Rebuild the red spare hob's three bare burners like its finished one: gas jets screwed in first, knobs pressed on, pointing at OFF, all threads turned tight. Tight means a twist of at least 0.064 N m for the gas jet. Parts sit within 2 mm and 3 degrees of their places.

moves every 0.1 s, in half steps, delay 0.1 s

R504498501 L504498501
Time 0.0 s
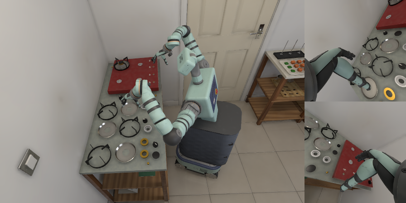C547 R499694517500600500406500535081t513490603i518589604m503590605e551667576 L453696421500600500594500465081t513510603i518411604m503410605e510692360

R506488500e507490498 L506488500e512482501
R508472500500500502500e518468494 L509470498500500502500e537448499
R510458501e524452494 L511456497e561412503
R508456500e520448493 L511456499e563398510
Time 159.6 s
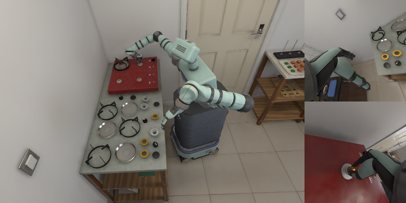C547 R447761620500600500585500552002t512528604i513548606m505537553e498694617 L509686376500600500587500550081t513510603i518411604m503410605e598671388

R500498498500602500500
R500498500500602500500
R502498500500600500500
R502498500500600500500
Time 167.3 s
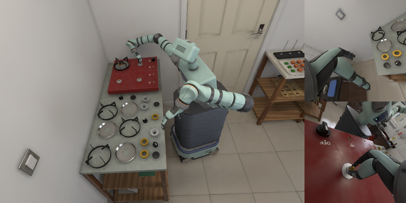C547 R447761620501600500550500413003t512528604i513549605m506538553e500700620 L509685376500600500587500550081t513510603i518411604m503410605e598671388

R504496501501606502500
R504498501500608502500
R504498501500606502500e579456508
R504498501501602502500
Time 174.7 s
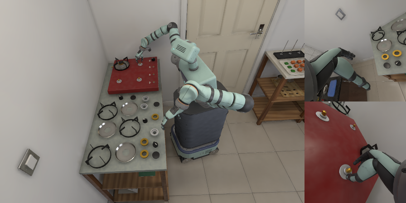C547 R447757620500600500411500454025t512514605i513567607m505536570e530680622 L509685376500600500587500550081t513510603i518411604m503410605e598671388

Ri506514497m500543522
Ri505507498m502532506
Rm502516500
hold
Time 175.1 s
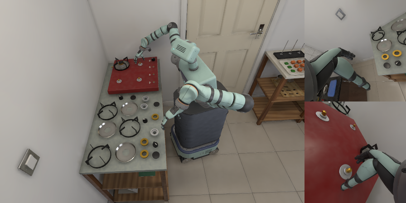C547 R447757620500600500411500454081t512491604i519587605m504583606e530680622 L509685376500600500587500550081t513510603i518411604m503410605e598671388

hold
R504496501500476500500t500507501i500497500m500498499
R506498501500448500500t500512501i500492500m500492499
R504498501500424500500t500515501i500489500m500488500
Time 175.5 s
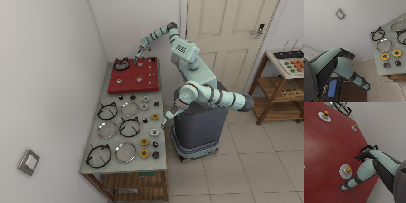C547 R447757621500600500415500447081t512492604i520586605m505589605e530681623 L509685376500600500587500550081t513510603i518411604m503410605e598671388

R501498502500406500500t500512500m500487500
R500498502502398500500t500512500i500491499m500487500
R498496500502396500500t500513500i500489500m500488500
R500496498500396498500t500514500i500488500m500488500
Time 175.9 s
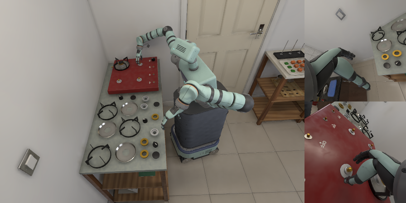C547 R447757621500600500467500406053t513508605i520574605m505573605e518689624 L509685376500600500587500550081t513510603i518411604m503410605e597671388

R502498499500396498500i500488500m500488500
R502498500500396500500t500501500i500499500m500499500e426536475
R500498498502396500500t501507498i500496499m500496499
R499496496502396499500t500502500i500495500m500496500
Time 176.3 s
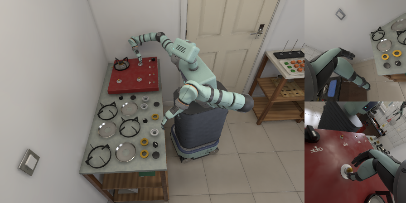C547 R447758621499600499544499410028t513520605i520561605m505561605e502699621 L509685376500600500587500550081t513510603i518411604m503410605e598671388

R500496498502394499500t500504499i500497499m500497499
R500496498502394500500t501510498i499494499m500495499
R502496499502394500500t500499500i500500501m500500501
R504498499502396500500t500504499i500497500m500497500
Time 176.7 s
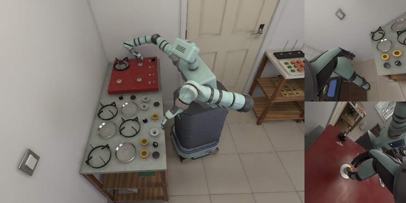C547 R447757620499600499595500470019t513526603i520557604m505557604e494699616 L509685376500600500587500550081t513510603i518411604m503410605e598671388

R504498499502400500500t499495502i500500501m500500501
R502496499502416500500t500496501
R502498499500438500500i500501500
R502504499500466500500t500498500
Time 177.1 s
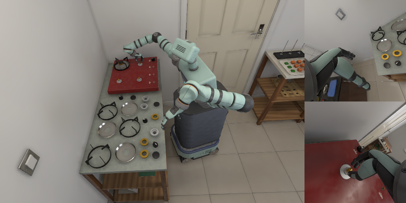C547 R447757620499600500591501542019t513524604i520556606m505556605e496695617 L509685376500600500587500550081t513510603i518411604m503410605e598671388

R502510500
R500512500
R502510500
R502506500
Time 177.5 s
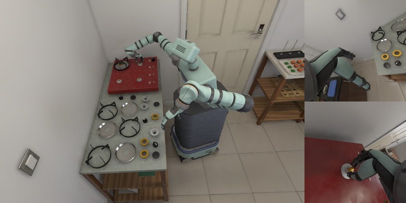C547 R447760620500600500583500555021t513523604i520556605m505556605e497696617 L509685376500600500587500550081t513510603i518411604m503410605e598671388

R502502499
hold
hold
Rt500503500i500498500m500497500
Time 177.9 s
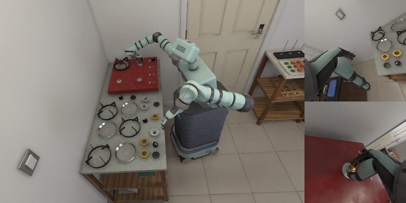C547 R447761620500600500584500555021t513523604i520556605m505556605e497696617 L509685376500600500587500550081t513510603i518411604m503410605e598671388

Rt500505500i500496500m500495500
Ri500496500m500495500
Rt500504500i500496500m500494500
R502498500t500504500i500495500m500500499
R502498500t500504500i500495500m500500499
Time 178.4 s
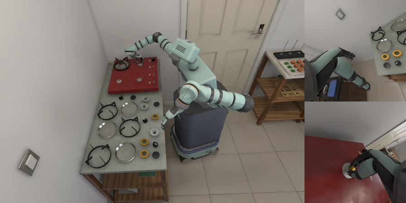C547 R447761620500600500584500555012t513527604i520552605m506552606e497696617 L509685376500600500587500550081t513510603i518411604m503410605e598671388

Rt500499500i500498500m500498499
Rt501506498i499498499m500495499
Rt501512496i499495498m499492498
Rt501514495i499493497m499493497
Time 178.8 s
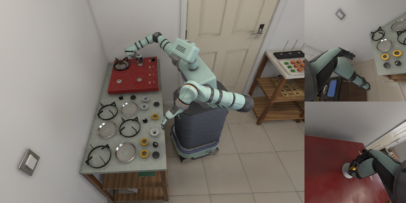C547 R447761620500600500584500555009t513529604i520550606m506551605e497696617 L509685376500600500587500550081t513510603i518411604m503410605e598671388

hold
Rm500494498
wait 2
R502496500500514500500
R502496500500534500500
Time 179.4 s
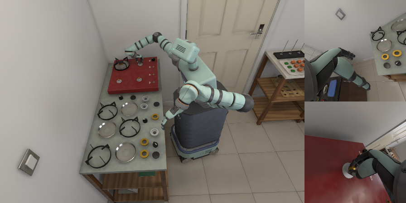C547 R447761620500600500584500555006t513530604i520549605m505549605e497696617 L509685376500600500587500550081t513510603i518411604m503410605e598671388

R502496500500564500500
R502496500500590500500
R501498502500600500500t503515495i498493498m500493497
R503498503500602500500t503517494i498492497m500492496
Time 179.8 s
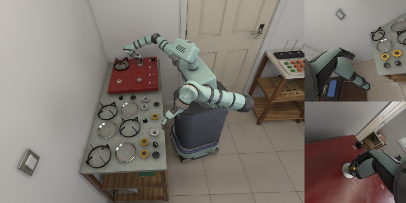C547 R447761620500600500599500511006t512530604i520549605m505549605e493698616 L509685376500600500587500550081t513510603i518411604m503410605e598671388

R504498501500602500500t504518493i498491497m499490495
R504498501500600500500t505519492i498492497
R503496503502582500500t507519492
R504496501502560500500t509518493
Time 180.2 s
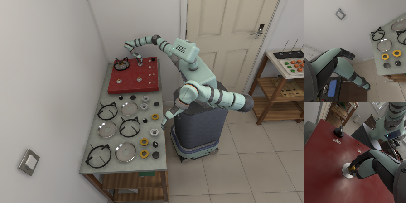C547 R447761621500600500578500438004t509531604i520548605m505548605e495702618 L509685376500600500587500550081t513510603i518411604m503410605e598671388

R504496501500552502500
R504496501500552502500
R504496499500552500500
R502496499500550500500
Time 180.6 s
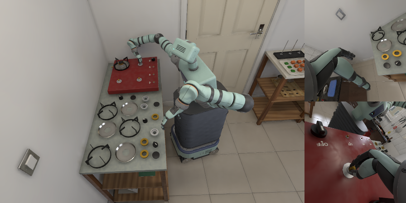C547 R447761621500600500544500410004t509532604i520547605m504550605e501701621 L509685376500600500587500550081t513510603i518411604m503410605e598671388

R502496499501550502500
R502496499501552502500t510517493m500489495
R502496499500552500500
R502496500500552500500
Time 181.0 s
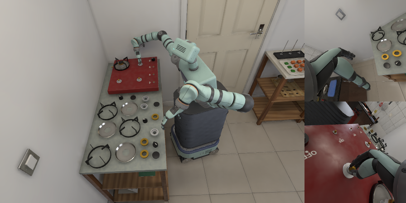C547 R447761621500600501506501400004t508532603i520547605m504550605e509696623 L509685376500600500587500550081t513510603i518411604m503410605e598671388

R502498499500552500500t512518493m500487494
R500498498500552500500
R500498500500552500500
R498498501500552500500t501513494i499497499m500485493e536482503
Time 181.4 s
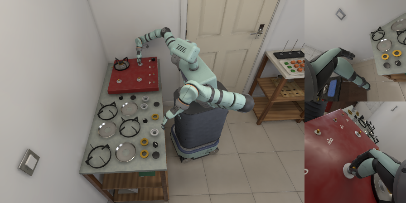C547 R448761621500600500467500406000t517534603i519544603m504551606e516690624 L509685376500600500587500550081t513510603i518411604m503410605e597671388

R498498501500552500500i499495498
R499498504500548502500t495511495m500489495
R502498507500530500500
R504498509502510500500t495508497
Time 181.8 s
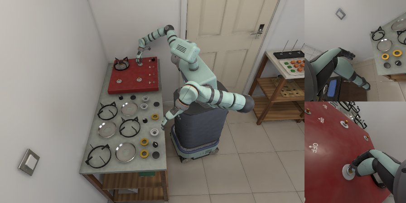C547 R447761620500600500433500425000t521540601i519545604m505547605e524685624 L509686376500600500587500550081t513510603i518411604m503410605e598671388

R502498509502504500500t494502499i499497498m500495497
Rt493490503i500504500m500502499
R502500507502502500500t492482504i500508500m500507500
R502498507t491480504m500507500
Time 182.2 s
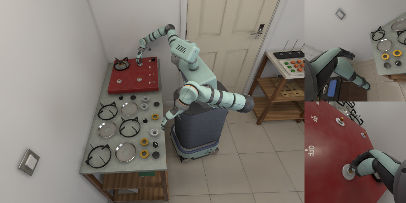C547 R448761620501600500429500430000t521541601i520549605m505550605e525684624 L509686376500600500587500550081t513510603i518411604m503410605e598671388

R502492509t490479504
R501486504t493488501m500502500
R502480500500498500500t499498500
R502476499t501502500
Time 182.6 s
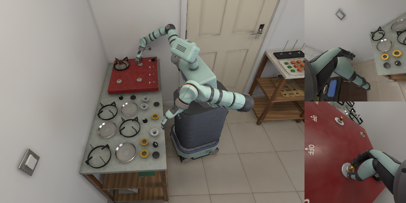C547 R448760621500600500428501430023t511520605i520556605m505556605e526684624 L509685377500600499587500550081t513510603i518411604m503410605e598671388

R503478497t502503500
R502484499
hold
hold
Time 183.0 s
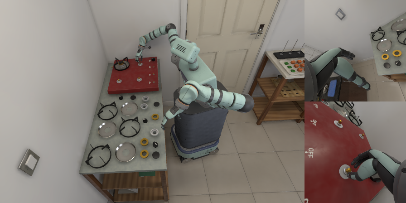C547 R448756621500600501429501430022t512522605i520556605m505556605e527682623 L509685376500600500587500550081t513510603i518411604m503410605e598671388

hold
hold
R502496499
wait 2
Ri500501500
Rt500497501i500505502m500502501
Rt500487502i500516503m500510502
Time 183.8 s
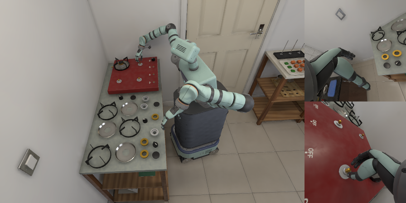C547 R448756621500600500429501430022t513522605i520556605m505556605e527682623 L509685376500600500587500550081t513510603i518411604m503410605e598671388

Rt500476501i499525501m499522502
Rt500473498i498526497m498526500
Rt500480497m498523498
Rt500489497
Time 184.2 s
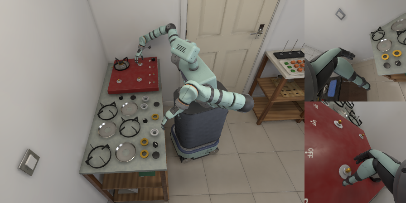C547 R448756621500600500429501430073t512497605i519584606m504580607e527682623 L509685376500600500587500550081t513510603i518411604m503410605e598671388

hold
hold
R497484487500498500500t500506501i500498500m500498499
R489474470500496500500t500512501i500492500m500492499
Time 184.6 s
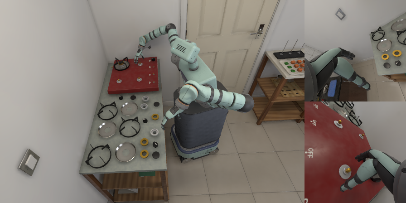C547 R448755620500600500429501430081t512490603i518587605m503590605e527682623 L509685376500600500587500550081t513510603i518411604m503410605e598671388

R482478450500492500500t500515501i500490500m500488500
R473490429500490500500t500513500i500492499m500487500
R467498413500490502500t500512500i500491499m500487500
R463502404498488501500t500513500i500489500m500488500
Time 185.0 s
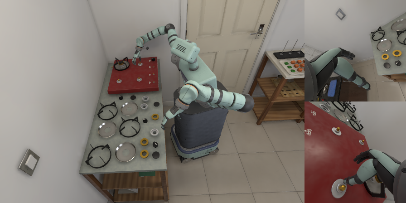C547 R442752607501600501433501425056t512506605i518575605m503576605e525683623 L509685376500600500587500550081t513510603i518411604m503410605e598671388

R461502401498488500500t500507500i500488500m500488500
R461504401500488500500t500505500i500489500m500489500
R462504399500486502500t500503500i500495500m500495500
R461504401500486502500t500503500i500496500m500496500
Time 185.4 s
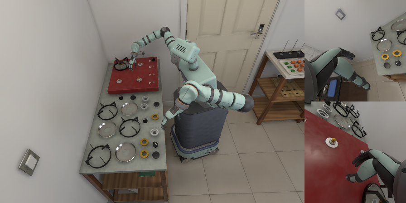C547 R434754585501600501441501419033t512516605i518561605m503561605e515689623 L509685376500600500587500550081t513510603i518411604m503410605e598671388

R461504401500488502500t500503500
R460504399498490501500t501504499i500496499
R460502399498490501500t500502500i500499500e425542464
R461504401500490502500t500505499i500497499m500498499
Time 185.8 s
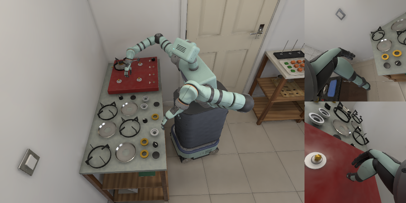C547 R424755563501600500448500414026t513520604i518557605m503559605e500700620 L509685376500600500587500550081t513510603i518411604m503410605e598671388

R461504401500490502500t501511498i500493499m500496499
R463502402500492502500t500499500i500501500m500500501
R463504402500494502500i500504501m500502501
R463506402500494500500
